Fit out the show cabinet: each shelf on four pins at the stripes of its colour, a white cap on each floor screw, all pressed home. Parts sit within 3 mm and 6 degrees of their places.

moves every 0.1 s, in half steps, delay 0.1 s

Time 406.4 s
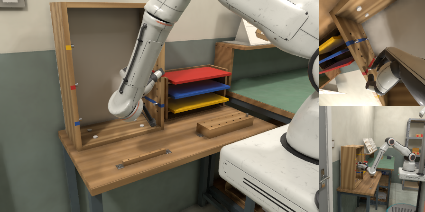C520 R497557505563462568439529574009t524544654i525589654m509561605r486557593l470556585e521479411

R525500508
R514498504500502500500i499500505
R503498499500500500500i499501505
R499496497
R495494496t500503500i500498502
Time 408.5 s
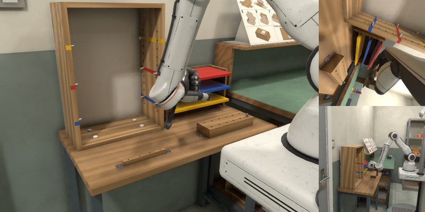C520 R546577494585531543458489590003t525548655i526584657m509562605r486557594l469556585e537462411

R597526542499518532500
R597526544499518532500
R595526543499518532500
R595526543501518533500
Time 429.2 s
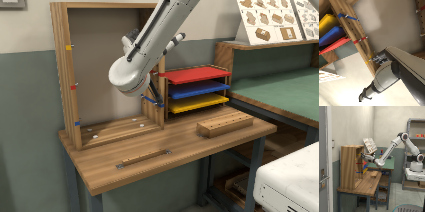C520 R504526480564460565437521575136t521484675i529648677m506649678r482650673l460647646e543463383

hold
R517506496493500495500t500509501i500492501m500495500r500496500l500497502
R531514494487502490500t500514501i500486501m500490500r500490500l500493504
R544522493480504485500t500515501i500486501m500488500r500489500l501492504
R555530493476504481500t500513500i501488500m500488500r500489500l501490505
R561534494473504477500t500513500i501489500m500488500r500489500l501492504
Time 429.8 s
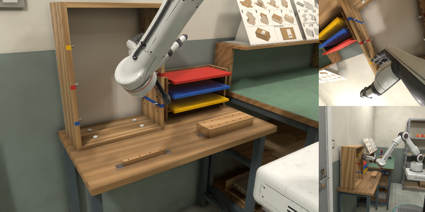C520 R509529480562461568440532573118t521498676i529635678m506639678r482641673l460641649e546460382

R564534497473504477500t500513500i500489500m500488500r500489500l500494503
R564532503470504478500t500514500i500488500m500488500r500489500l500492503
R562532512470504478500t500512500i500488500m500488500r500489500l500489502
R558532523469504480500t500510500i500489500m500488500r500489500
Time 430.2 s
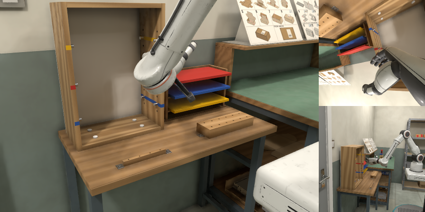C520 R522537480557465574450557565087t521514677i530621678m506624678r482627673l461631654e553454381

R554534532469502480500t500509500i500488500m500488500r500488500l500489500
R551532539467502480500t500508500i500488500m500488500r500488500l500489500
R550530545468500478500t500508500i500487500m500488500r500488500l500488500
R550530552469500480500t500508500i500487500m499488500r500487500l500488500
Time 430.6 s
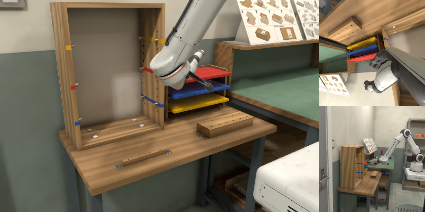C520 R533545486553474581462578550060t521526677i530605678m506609678r482612673l461615655e559452384

R551530554469498480500t500509500i500494500m499488500r500487500l500489500
R550530556467496480500t500509500i500495500m500495500r500489500l500488500
R549530558467496481500t500503500m500495500l500495500
R550532561467494481500t500503500l500495500
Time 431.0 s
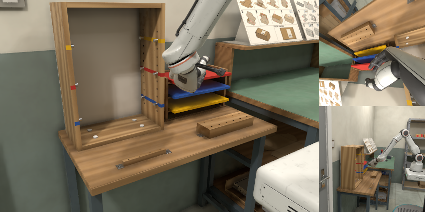C520 R543553499548484586477593530037t521536677i530594678m505595678r482596673l461600655e563452390

R554532562468492482500i500498500m500499500l500498500
R554530562468492482500t501510498i500495498m500498499
R554530562468490482500t500501500i500500499m500499500
R552530561470488485500t500501500i500502500
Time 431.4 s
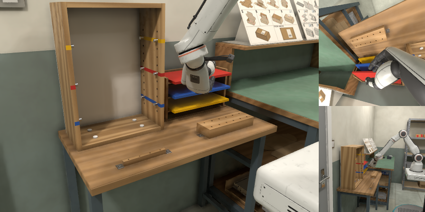C520 R553561513542499591490599506030t521541676i530590678m506593678r482593673l461596655e568454398

R550530556471486486500t500497501
R541524552473486486500
R534520547475486487500
R523514543479484489500
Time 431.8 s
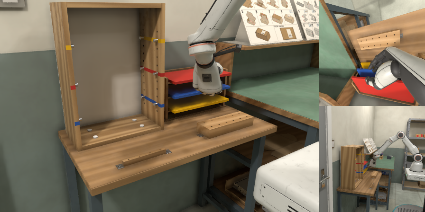C520 R563569526534514593503599484030t522541677i530592678m505592678r482593673l461596655e572458406

R514510534482484492500
R506506527485486494500
R500502520489490495500
R496498514
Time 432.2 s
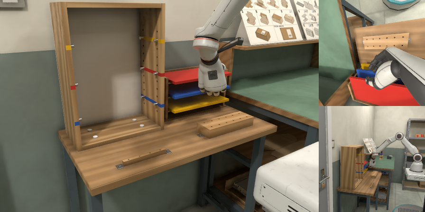C520 R566572534525526593512595471030t522541677i530592678m505592678r482593673l461596655e574461411

R496498509498498499500
R496500505
hold
hold
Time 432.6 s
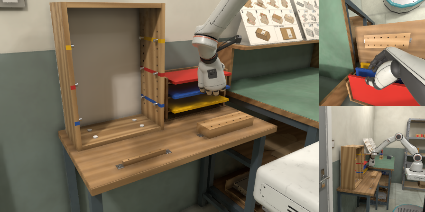C520 R565572537523528593514594468030t522541677i530592678m505592678r482593673l461596655e574463413

hold
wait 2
R498496499
hold
hold
